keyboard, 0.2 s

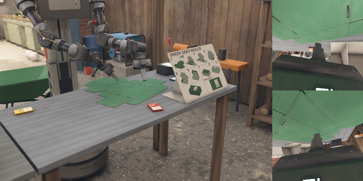R -134 506 1608, 61 75 26, -39 0 92, 0. L 41 487 1549, 14 81 -57, 97 0 23, 0. Base. Camera 574, -1 34 94, 100 2 0

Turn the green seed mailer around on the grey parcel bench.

-
